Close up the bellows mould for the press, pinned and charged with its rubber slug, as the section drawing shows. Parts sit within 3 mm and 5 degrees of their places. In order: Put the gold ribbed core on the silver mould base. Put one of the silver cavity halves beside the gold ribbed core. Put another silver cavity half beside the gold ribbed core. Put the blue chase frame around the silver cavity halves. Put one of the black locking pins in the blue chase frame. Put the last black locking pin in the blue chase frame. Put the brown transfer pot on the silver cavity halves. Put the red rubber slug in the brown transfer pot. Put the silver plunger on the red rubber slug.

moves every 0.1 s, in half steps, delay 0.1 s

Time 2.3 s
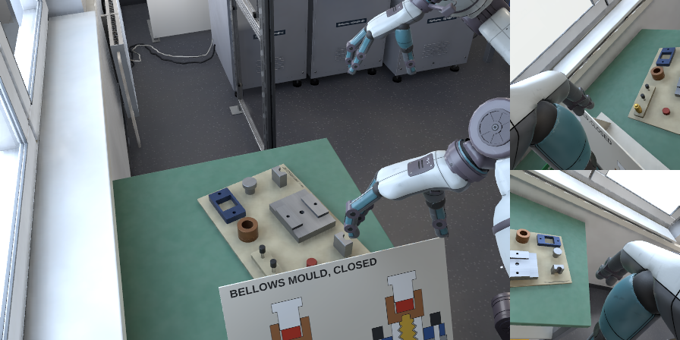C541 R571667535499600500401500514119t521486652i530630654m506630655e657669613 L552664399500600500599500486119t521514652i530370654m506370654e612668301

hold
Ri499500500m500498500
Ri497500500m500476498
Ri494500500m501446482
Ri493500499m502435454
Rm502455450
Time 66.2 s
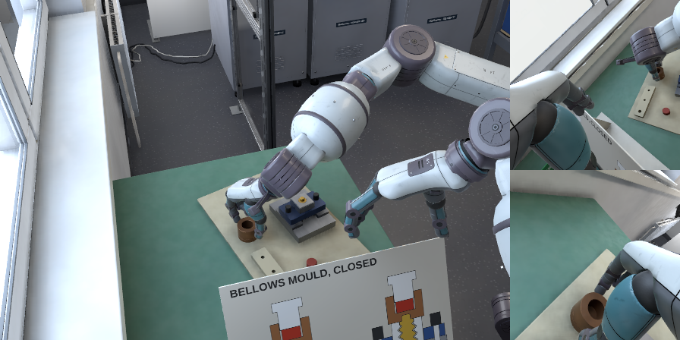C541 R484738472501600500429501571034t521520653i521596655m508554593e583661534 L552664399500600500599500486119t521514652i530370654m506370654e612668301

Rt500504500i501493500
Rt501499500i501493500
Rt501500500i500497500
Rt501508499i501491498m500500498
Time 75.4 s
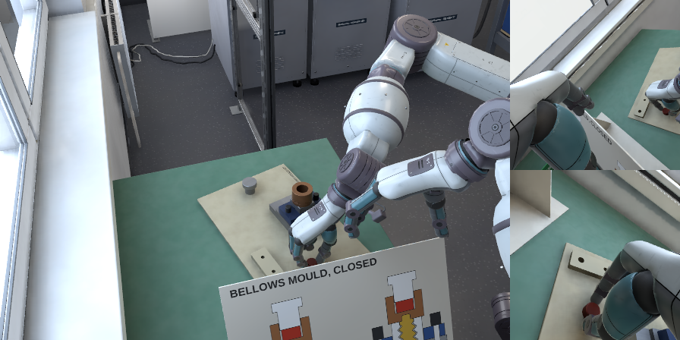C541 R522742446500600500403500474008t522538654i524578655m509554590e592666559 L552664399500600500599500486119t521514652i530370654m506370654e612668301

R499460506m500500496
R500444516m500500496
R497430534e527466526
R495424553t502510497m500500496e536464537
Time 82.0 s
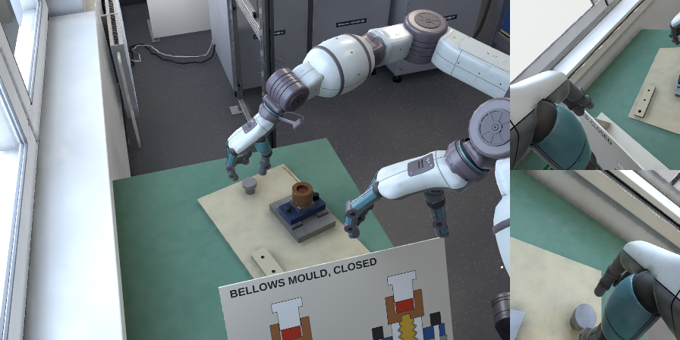C541 R485729512500600500403500475035t521520654i521596655m509555592e607673581 L552664399500600500599500486119t521514652i530370654m506370654e613668301

R500524500500498500500
R500526498
R500524498
R500516500t500503500i500497500
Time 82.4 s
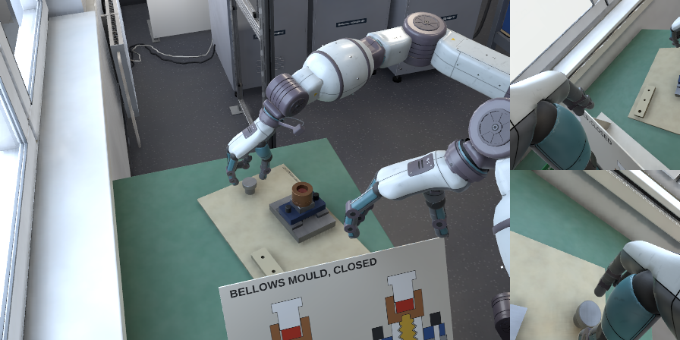C541 R485735511500600500403500474035t521520654i521596655m509555592e606676581 L552664399500600500599500486119t521514652i530370654m506370654e613668301

R500510500t500506500i501494500
R500506500t500506500i501493500
Rt500505500i501493500
Rt500504500i501493500
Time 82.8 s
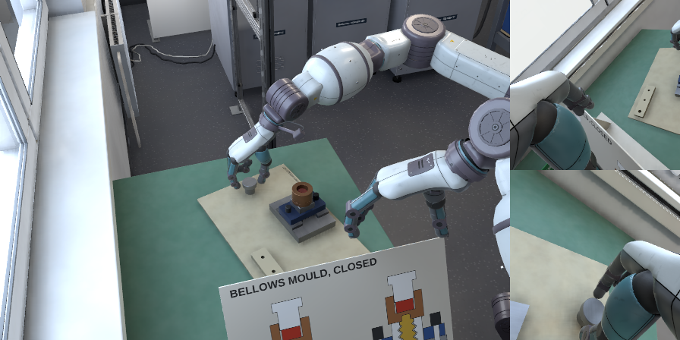C541 R485737511500600500403500474028t521525654i522591655m509555592e606676581 L552664399500600500599500486119t521514652i530370654m506370654e613668301

Rt500504500i501494500
Rt500505500i500497500
Rt500505499i500493499
Rt501511497i502487497m500499496
R500498500t501516496i502482495
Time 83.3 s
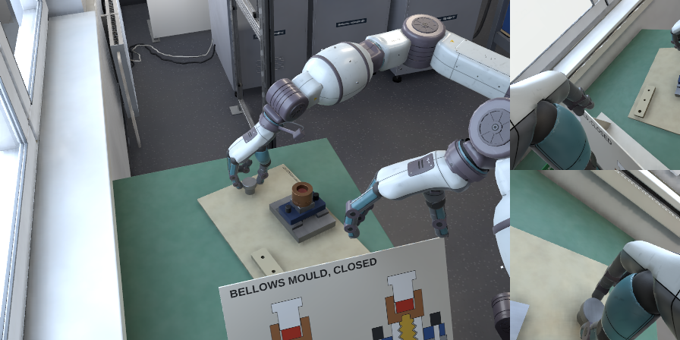C541 R485737511500600500403500474021t521528654i523585655m509555592e606676581 L552664399500600500599500486119t521514652i530370654m506370654e613668301

R500490500m500500496
R502478500t501518496i502482495m500500496
R508456495m500500496
R515438487m500500496
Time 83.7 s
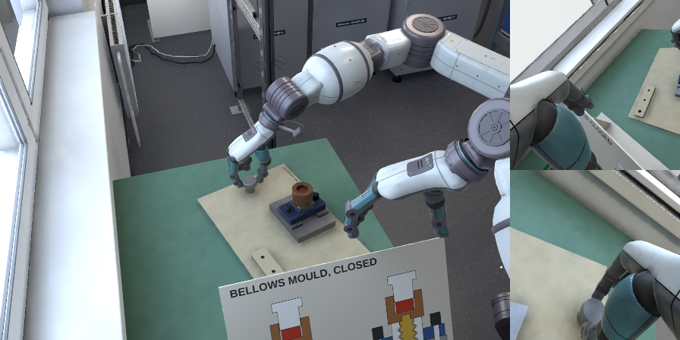C541 R485735511500600500403500474020t521529653i523583655m509554587e606676582 L552664399500600500599500486119t521514652i530370654m506370654e613668301

R530424475e514458503
R545420466m500500496e516450502
R556424457
R562432452m500501497
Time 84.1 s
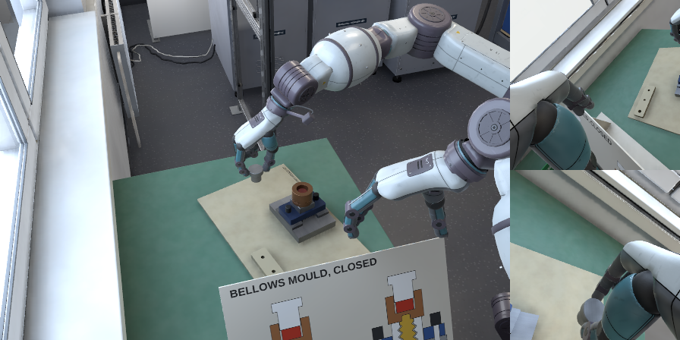C541 R493718505499600500403499474020t521529653i523583655m509554582e610665583 L552664399500600500599500486119t521514652i530370654m506370654e613667301

R567444447
R569452445
R567464447e514466499
R562476452
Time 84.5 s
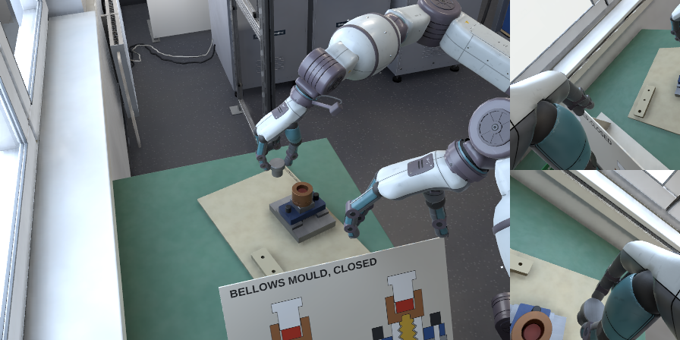C541 R505707495499600500403499474020t521529653i523583655m509555580e613660584 L552664399500600500599500486119t521514652i530370654m506370654e613668301

R550492459
R537506470
R522512482500498498500
R511514491
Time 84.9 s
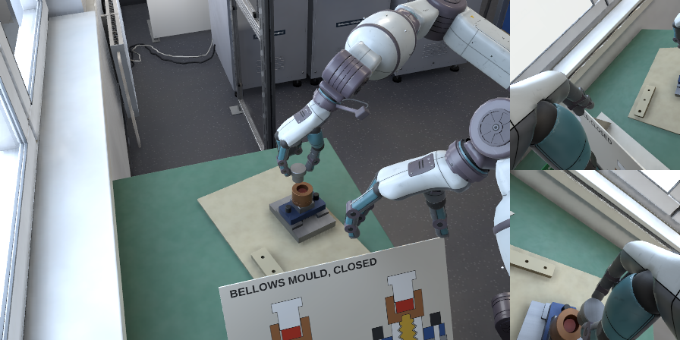C541 R517705486499600501403499474020t521529653i523583655m509555580e615656584 L552664399500600500599500486119t521514652i530370654m506370654e612668301

R504512498
R502506500498500498500
hold
hold
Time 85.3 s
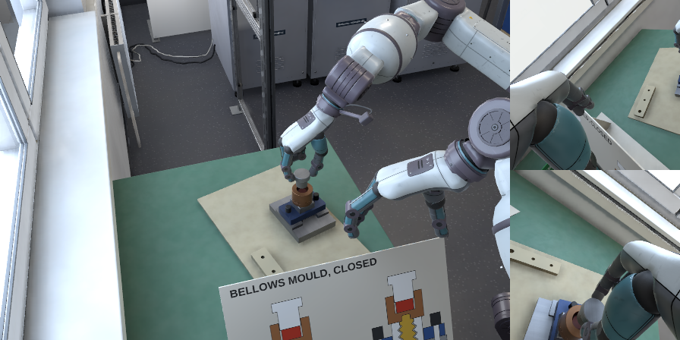C541 R518708485500600500404500473020t521529653i523583655m509555580e615658584 L552664399500600500599500486119t521514652i530370654m506370654e612668301

hold
R500502500
R500506498502500500500
R502508498
